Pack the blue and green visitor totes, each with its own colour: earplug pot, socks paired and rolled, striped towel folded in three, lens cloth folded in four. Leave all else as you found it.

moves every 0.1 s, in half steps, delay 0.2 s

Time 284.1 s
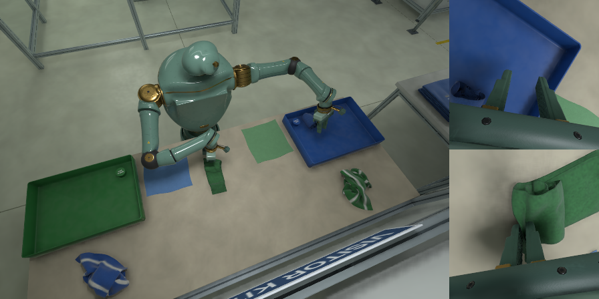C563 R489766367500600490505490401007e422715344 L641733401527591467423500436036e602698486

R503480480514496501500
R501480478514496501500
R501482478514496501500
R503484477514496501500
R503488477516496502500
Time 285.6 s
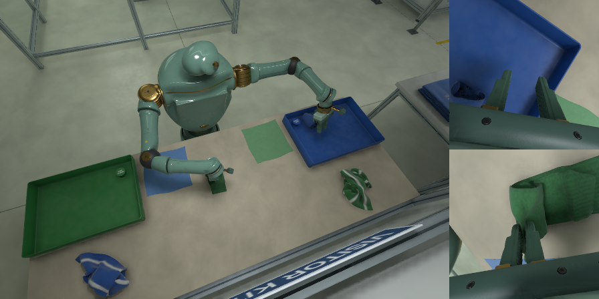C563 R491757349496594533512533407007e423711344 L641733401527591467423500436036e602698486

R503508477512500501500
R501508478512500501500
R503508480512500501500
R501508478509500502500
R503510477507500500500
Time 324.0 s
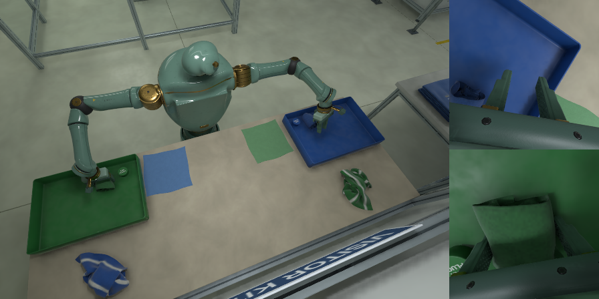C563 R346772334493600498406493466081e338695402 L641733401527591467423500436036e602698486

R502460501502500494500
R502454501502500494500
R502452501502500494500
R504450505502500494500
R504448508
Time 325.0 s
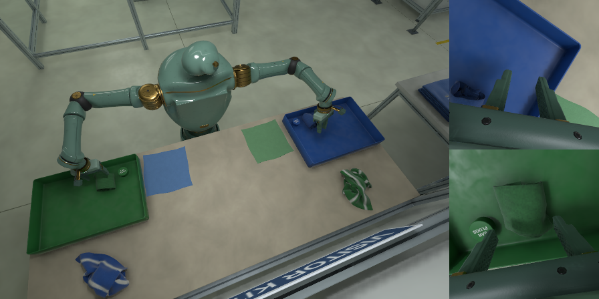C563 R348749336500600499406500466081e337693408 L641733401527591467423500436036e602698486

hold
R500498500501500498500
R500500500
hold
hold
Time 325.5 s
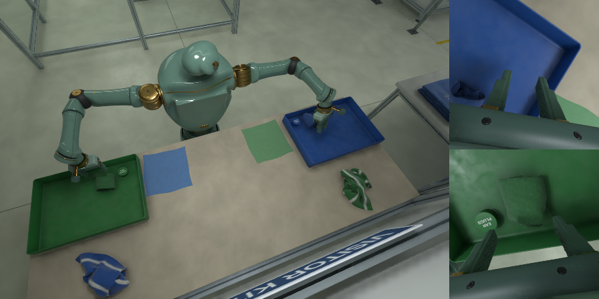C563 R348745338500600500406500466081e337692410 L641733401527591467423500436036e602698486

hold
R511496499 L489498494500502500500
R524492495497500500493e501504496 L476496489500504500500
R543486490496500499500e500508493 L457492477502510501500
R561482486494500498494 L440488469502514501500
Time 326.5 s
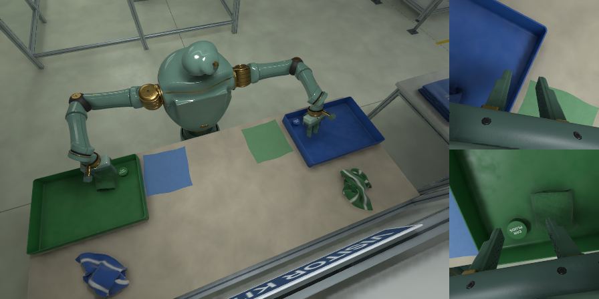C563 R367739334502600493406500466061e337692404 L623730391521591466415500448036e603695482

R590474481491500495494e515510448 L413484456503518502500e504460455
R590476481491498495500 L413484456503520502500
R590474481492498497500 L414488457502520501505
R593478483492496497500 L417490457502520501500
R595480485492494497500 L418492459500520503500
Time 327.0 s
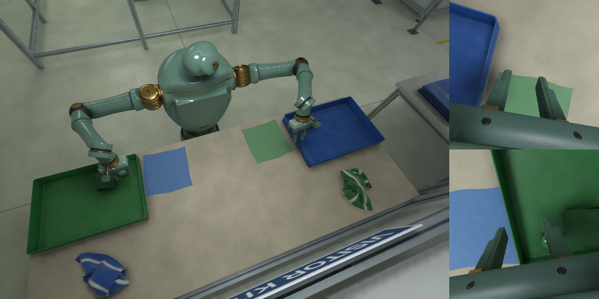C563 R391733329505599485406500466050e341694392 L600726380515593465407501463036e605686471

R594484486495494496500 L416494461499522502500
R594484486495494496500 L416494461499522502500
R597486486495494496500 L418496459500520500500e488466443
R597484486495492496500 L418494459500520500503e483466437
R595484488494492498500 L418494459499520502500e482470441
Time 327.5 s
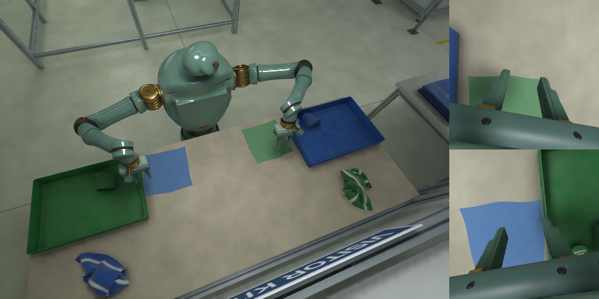C563 R416728325508598481408500462050e351696373 L578725369508593464402500480041e604679457

R595486488494492498500 L419496461499522502503
R597486489495494496500 L419496461499522502500
R595486488495494496500 L418494462497520500500
R594484486494492495500 L418494462497520500500
R595484488492492497500 L418494462500520500504
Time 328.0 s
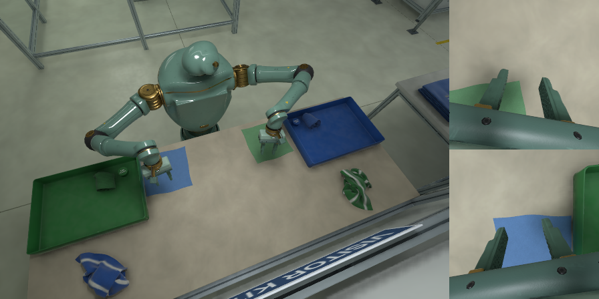C563 R441724321511597477410500456050e368695357 L557724358501593463400500499046e598671441

R587486489494494498500 L426496466500520500500
R573488490497494498500 L436496468499516502500
R553490493497496498500 L454496477499512502500
R535494497497498498500 L468496486499508502500
R518496499 L484496495
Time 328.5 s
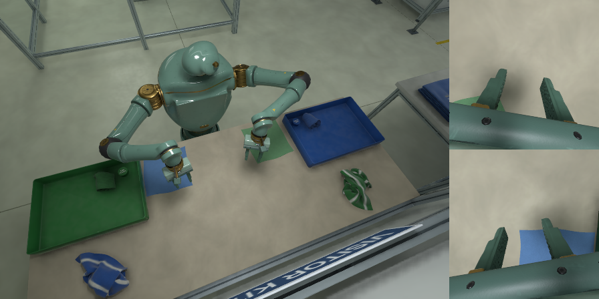C563 R463721318514596474413500451050e387693347 L538723349495593463401500515050e590668425

hold
hold
hold
L500500500
hold
hold
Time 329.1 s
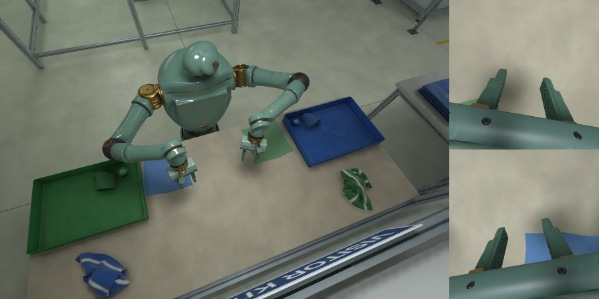C563 R466720318515595473413500451050e391692345 L535723348493593463402500517050e588667422

L500500500
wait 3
B500498500
B500494500
B500487500
B500480500
B501473500
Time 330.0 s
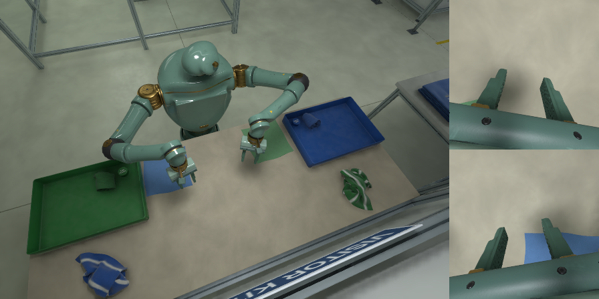C563 R466720317515595473413500451050e390692345 L535723347493593463402500517050e587668421

B501466500
B501460500
B500455500
B500449500
B501444499
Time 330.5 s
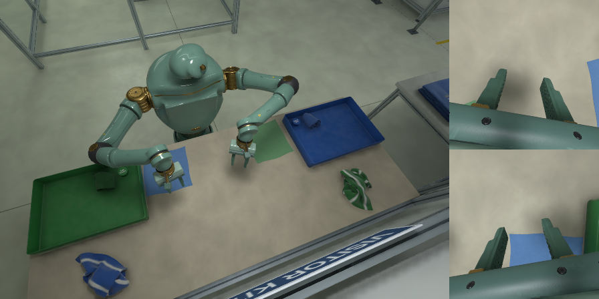C563 R452721312515595473413500451050e376692340 L521723342493593463402500517050e573668416

B501440499
B501437500
B501435500
B501432500
B501431499
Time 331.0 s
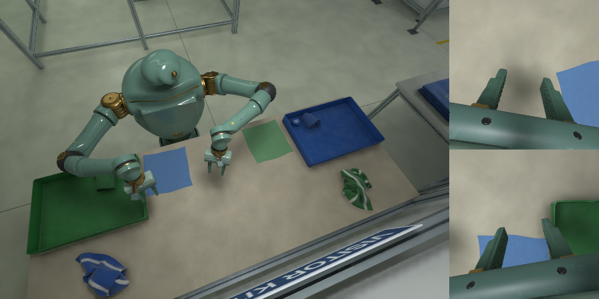C563 R424721301515595473413500451050e349692329 L493723331493593463402500517050e546668405

B501430499
B501430500
B501432500
B501433500
B500436500
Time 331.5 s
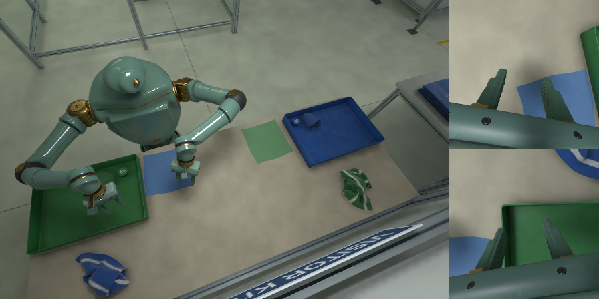C563 R390721289515595473413500451050e315692317 L460723318493593463402500518050e513668392

B500440500
B501444499
B501448499
B501454500
B500459500
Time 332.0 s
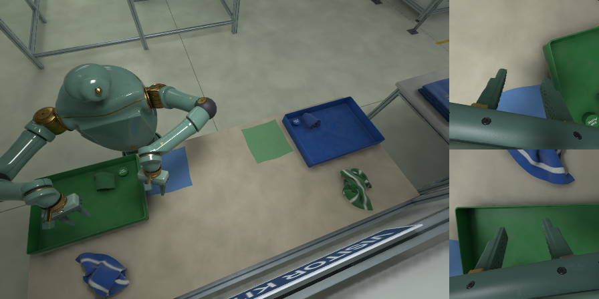C563 R360720277515595473413500451050e285692305 L429723307493593463402500518050e482668381

B500465500
B500471500
B501479500
B500486500
B500493500
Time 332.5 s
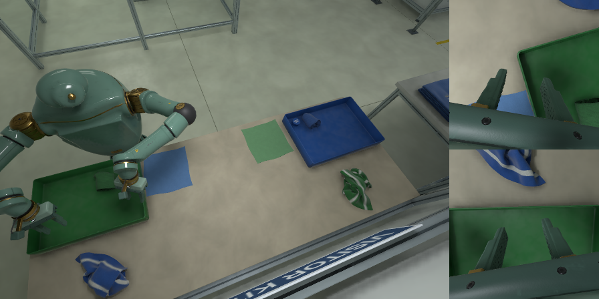C563 R340720270515595473413500451050e266692298 L410723300493593463402500518050e463668374

hold
hold
hold
hold
R500506493
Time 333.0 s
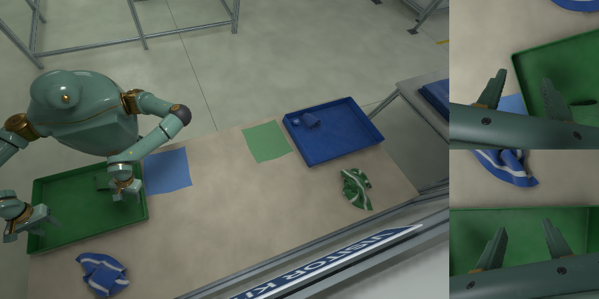C563 R337720269515595473413500451050e262692297 L407723298493593463402500518050e460668372

R503516482502502501500
R504528468502504501500
R506538456502506501500
R509546449504506501500
R510548445504506501500
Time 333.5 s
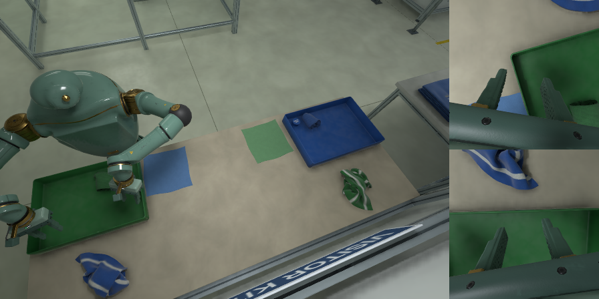C563 R338724265514595474412500452050e264695296 L407723298493593463402500518050e460668372

R510550445502506501500
R507550448502506501500
R506550456502504501500
R507548465502502501500
R506548472502502501500
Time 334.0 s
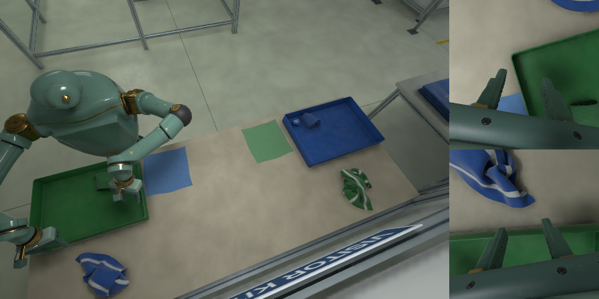C563 R340737251511597477410500457050e271702295 L407723298493593463402500518050e460668372

R505550476503500502500
R505548481
R505544484502500501500
R504532488503500500500
R502522491
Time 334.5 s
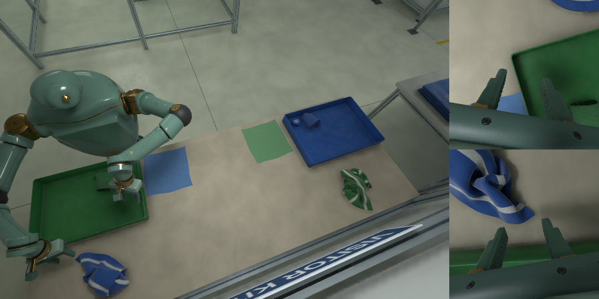C563 R341750243509598480409500458050e278709294 L407723298493593463402500518050e460668372

hold
hold
hold
hold
R502508501500502500497
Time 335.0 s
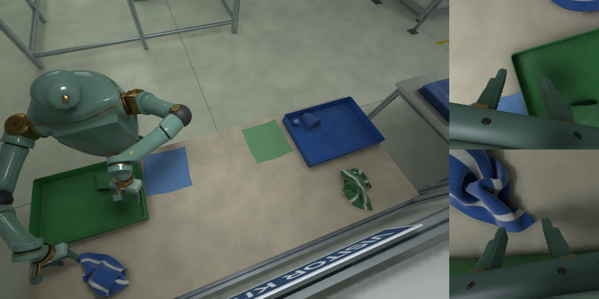C563 R342755241509598481409500458050e280711295 L407723298493593463402500518050e460668372

R502518501502506501490
R500532503503508502495
R500540503503508502500
R500542503502508501500
R500538503502508501500
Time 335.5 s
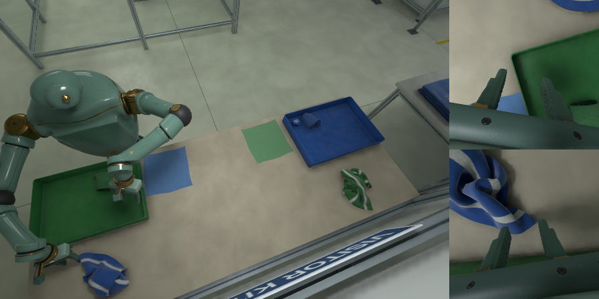C563 R342758241508598482408500461040e281712295 L407723298493593463402500518050e460668372

R500530503503506500500
R502522501501502498503
R500518500500500500496
R499518502
R499518502
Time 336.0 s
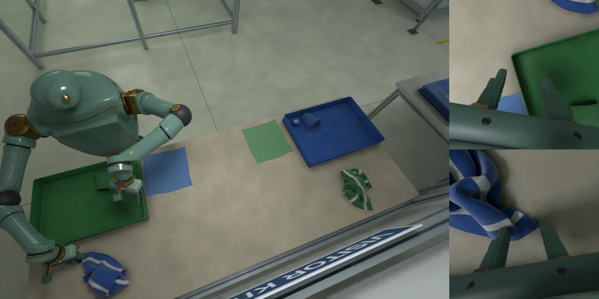C563 R343768241506598484406500466043e283716296 L407723298493593463402500518050e460668372

R499516502
R500512500
R500510500
hold
hold
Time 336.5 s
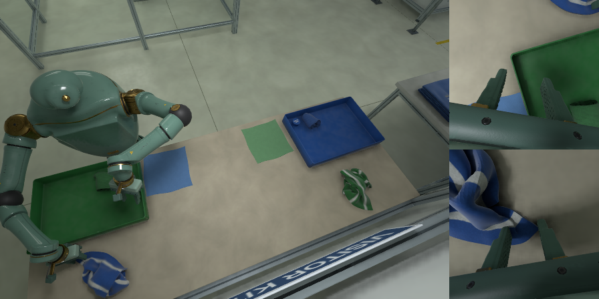C563 R343772241506598484406500466038e283719296 L407723298493593463402500518050e460668372

hold
R499504502500500500493
hold
hold
hold
R497506500500502503493
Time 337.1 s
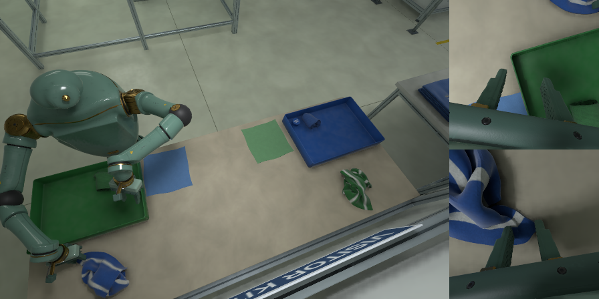C563 R343772241507598483406501466031e283719296 L407723298493593463402500518050e460668372

hold
hold
R497506500500500500500
R497504500500500500494
hold
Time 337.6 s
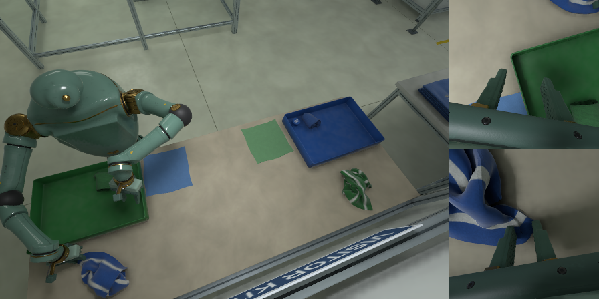C563 R343772242506598483406500466025e283719296 L407723299493593463402500518050e460668372

hold
hold
R497506500502500501493
hold
hold
hold
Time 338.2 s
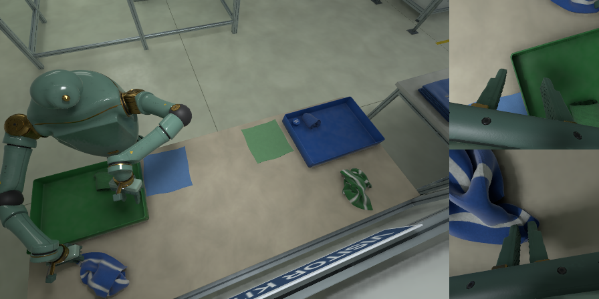C563 R343772242507598484406501466013e283719296 L407723299493593463402500518050e460668372

R497506500499500502496
hold
R497506500502500501497
R497506500502500501500
hold
hold
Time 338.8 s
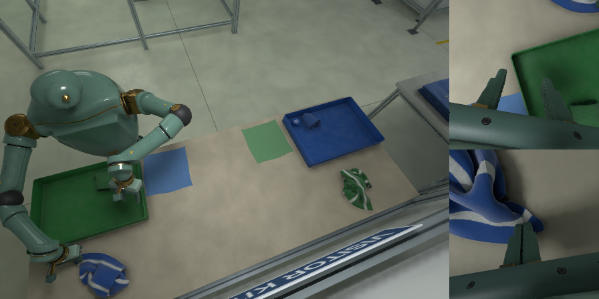C563 R343772242507598483406500466001e283719296 L407723299493593463402500518050e460668372

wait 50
R497500500
R497494500
R497486500
R499476502500500500537
R498466503
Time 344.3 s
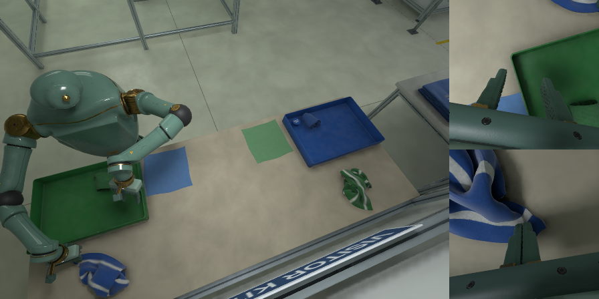C563 R343771241506598484406500466000e283718296 L407723298493593463402500518050e460668372

R496462505500500500540
R495466506500500500540
R496474505500500500540
R498484503500500500540
R499494502500500500520
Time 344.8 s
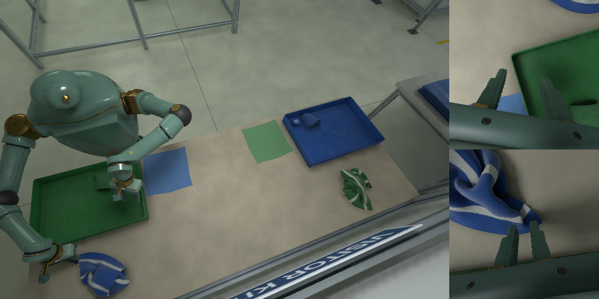C563 R342763242506598483406500466033e281715295 L407723298493593463402500518050e460668372

hold
hold
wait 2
R499500502502492501500
R499500502500484503500
R498500499500476503500
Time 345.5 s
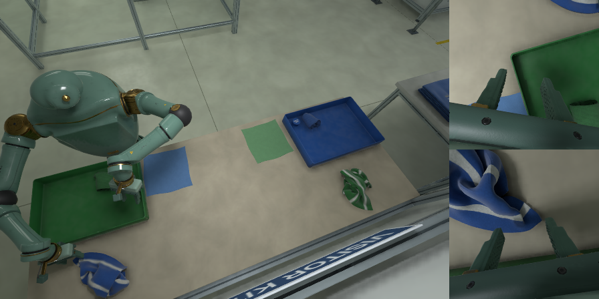C563 R342762242506598483406500466060e281714295 L407723298493593463402500518050e460668372

R498502499502468504504
R498502499502464504500
R498500499502464504500
R498500499502464504500
R498500499502464504500
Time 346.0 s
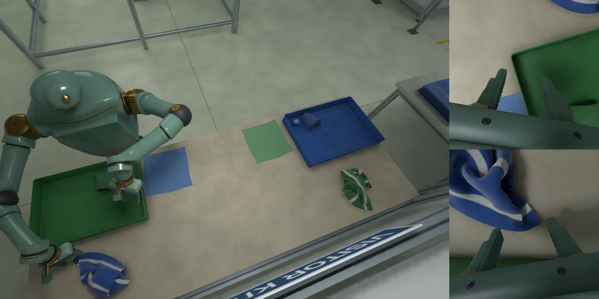C563 R341763242507599486416498445064e282715295 L407723298493593463402500518050e460668372

R497502500502464504500
R496502499502464504503
R496502499502464504500
R497500498502464504497
R498500499502464504500
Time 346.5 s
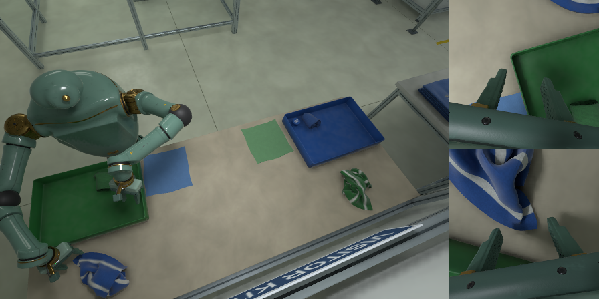C563 R341763242507599491439497421067e284715295 L407723298493593463402500518050e460668372

R498500499502462504500
R496502499504464505500
R496500499502464504500
R498500499502464504500
R497502498502464504500
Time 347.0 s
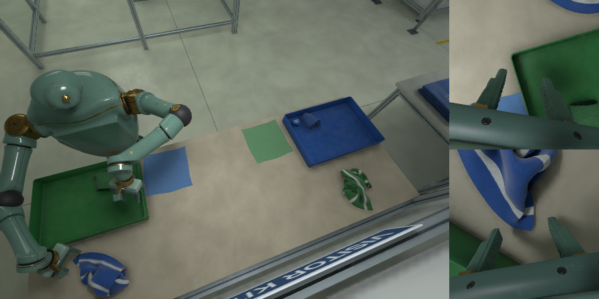C563 R340764241505600495468497405064e287715295 L407723298493593463402500518050e460668372

R497502498502464504500
R496502499502464504500
R496502499502464504505
R498506499502464504500
R498516499500466503497
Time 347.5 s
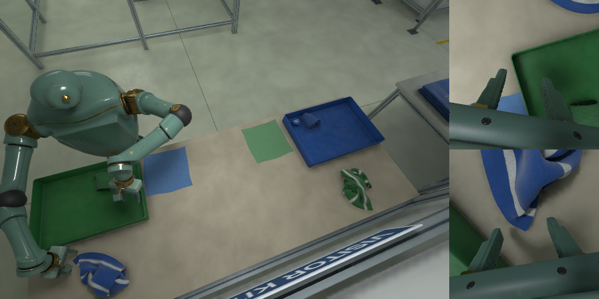C563 R339765240502600499501499400064e290715295 L407723298493593463402500518050e460668372

R498526499499470502500
R497528500500480500500
R500524500500488500500
R500522500
R500518500
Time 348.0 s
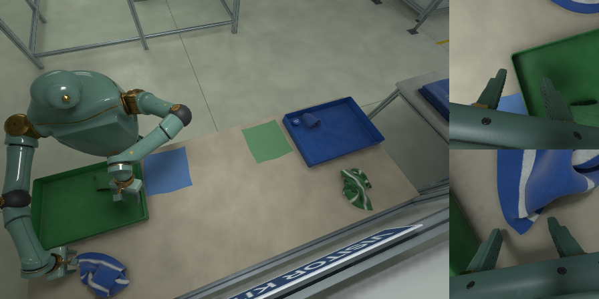C563 R339769240500600500528500404066e293716296 L407723298493593463402500518050e460668372

R499514502
R499508502
hold
hold
R499504502500500500493
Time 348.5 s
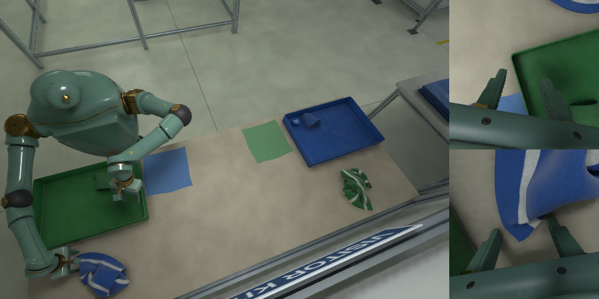C563 R339774240500600500530500405066e294718297 L407723298493593463402500518050e460668372

hold
hold
hold
hold
hold
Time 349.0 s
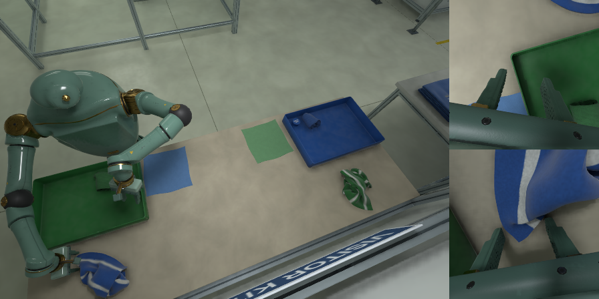C563 R339774240500600499530499405059e294718297 L407723298493593463402500518050e460668372

R499504502500500500493
hold
R499504502500500500495
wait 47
R500504500501500498493
hold
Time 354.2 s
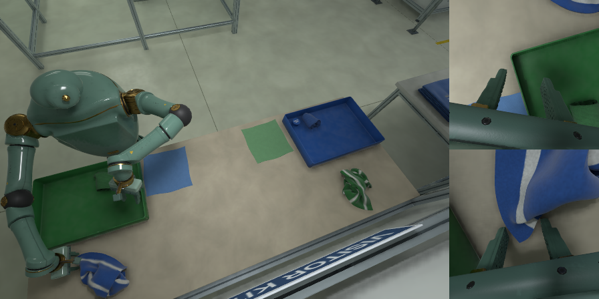C563 R339774240500600499530499405047e294718297 L407723299493593463402500518050e460668372

R500504500500500500497
hold
hold
hold
R499504502500500500493
hold
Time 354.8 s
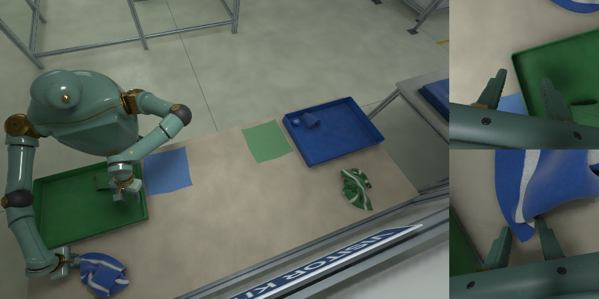C563 R339774240500600499530499405037e294718297 L407723299493593463402500518050e460668372

R499504502501500498497
hold
hold
hold
R499504502502500501493
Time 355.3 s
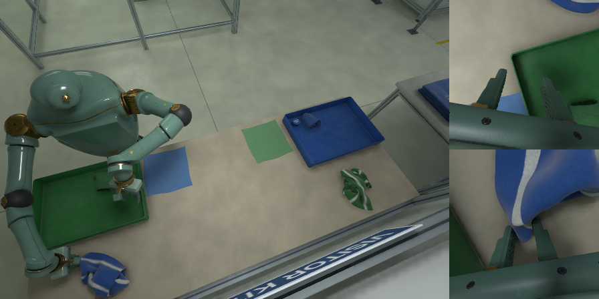C563 R339774240501600500531499405027e294718297 L407723299493593463402500518050e460668372

hold
R500504500500500500497
hold
R499504502500500500494
hold
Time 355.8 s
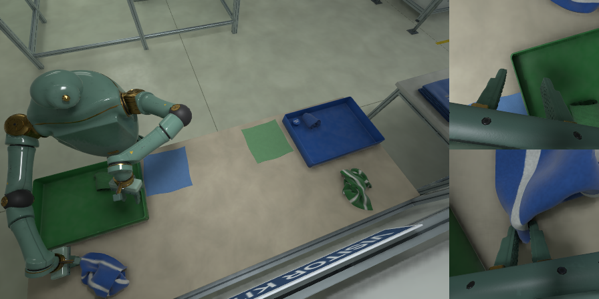C563 R339774240500600500531500405017e294718297 L407723298493593463402500518050e460668372

R499504502500500500497
hold
R499504502500500500503
R499504502500500500497
R499504502501500498497
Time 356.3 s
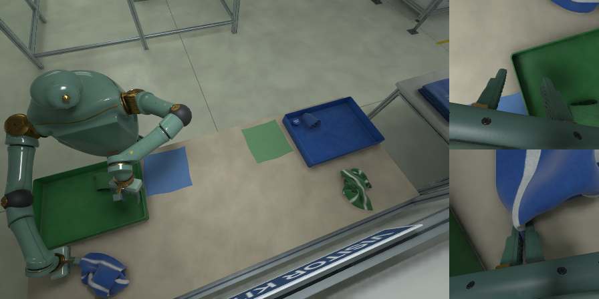C563 R339774240500600499531499405006e294718297 L407723299493593463402500518050e460668372

R500504500501500498497
hold
hold
R500504500500500500504
hold
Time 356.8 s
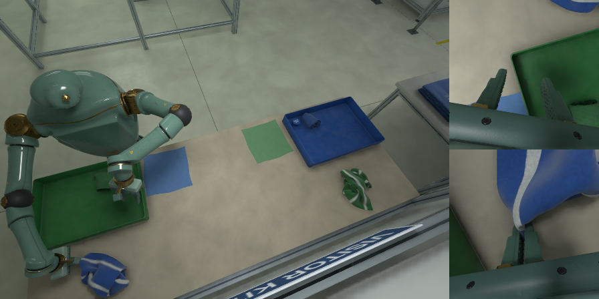C563 R339774240500600500531499405005e294718297 L407723299493593463402500518050e460668372

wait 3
R500500500500502500500
R502494501500504500500
R503484500500506500500
R503472500500510500500
R504464501500512500500
R504464501500514500500
R506462499500516497500 L500502503497502500500
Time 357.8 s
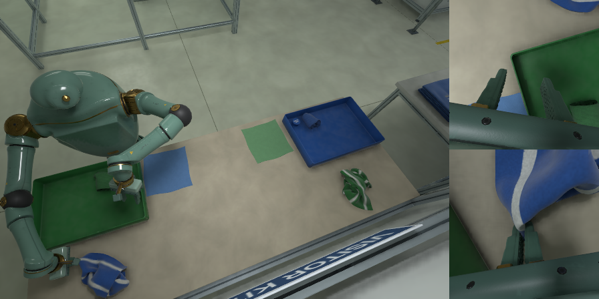C563 R339771239500600500527500404005e294717296 L407723298493593463402500518050e460668372

R507458500501520496500 L502504507
R509452502500524493500 L504506511494504501500
R512450501500526490500 L506508512492506501500
R513448500499528489500 L506510515490508503500
R513446500498530486500 L506510515489508504500
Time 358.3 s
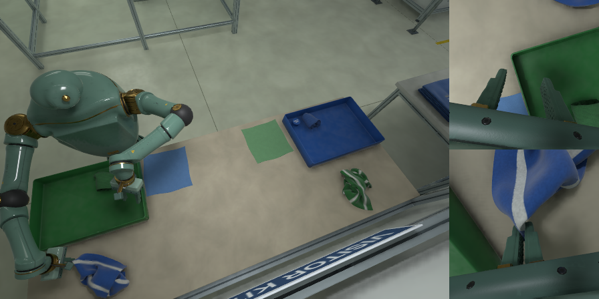C563 R341761239503600499511499401005e293713295 L407724299492592461402500519050e461669374

R513444500498532486500 L508510516488510503500
R513444500498532486500 L507512518488510503500
R513446500500532487500 L507512518489508504500
R513446500498532486500 L508510516490508503500
R513444500498530486500 L508510516489508501500
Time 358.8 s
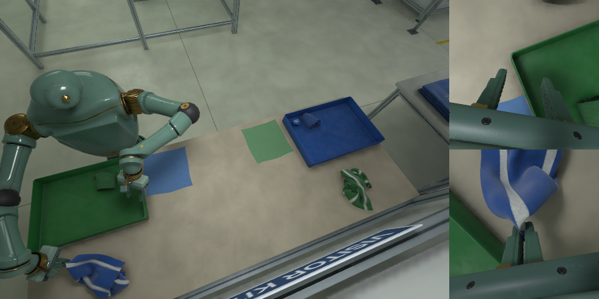C563 R344747239514599495484498401005e289708294 L409727303486587453404500527050e467675381

R513444500497530485500 L505510516488508503505
R516442499492528484500 L503510515489508504500
R516442499489528484500 L503510512490508503506
R516438499486526482500 L503508510490508503500
R514438501485524481500 L504508508491506505505
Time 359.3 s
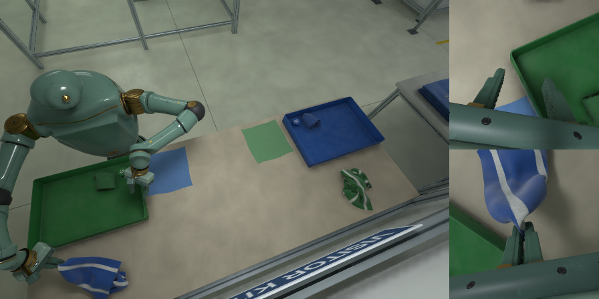C563 R348733239525596487458498409005e285703293 L410730307480582446406500534055e472681389

R514438501483524482500 L503508510491506505500
R514438501483524482500 L503508510489506504506
R514436501483524482500 L503508510489508504500
R514436501483524482500 L501508508492508504506
R514438501483524482500 L502508507492506504500
